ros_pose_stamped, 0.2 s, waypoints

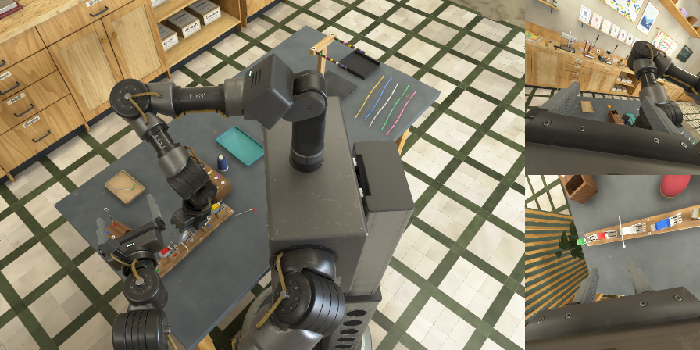R 376 -94 180, 33 13 -94, -65 -69 -32, 50. L 447 16 489, 35 -94 -7, -92 -35 17, 110. Base. Camera 133 531 1292, 1 -60 -80, -100 4 -4
right_pose: {position: {x: 0.3764, y: -0.0942, z: 0.1800}, orientation: {x: -0.909, y: 0.376, z: -0.128, w: 0.125}}
right_gripper: {position: 0.0504}
left_pose: {position: {x: 0.4466, y: 0.0156, z: 0.4893}, orientation: {x: 0.634, y: -0.364, z: 0.524, w: 0.437}}
left_gripper: {position: 0.1100}
base: {forward: 0.0000, left: 0.0000, turn_left: 0.000}

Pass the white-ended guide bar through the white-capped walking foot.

right_pose: {position: {x: 0.3764, y: -0.0943, z: 0.1798}, orientation: {x: -0.909, y: 0.376, z: -0.127, w: 0.123}}
left_pose: {position: {x: 0.4466, y: 0.0152, z: 0.4892}, orientation: {x: 0.635, y: -0.364, z: 0.524, w: 0.437}}
base: {forward: 0.0000, left: 0.0000, turn_left: 0.001}
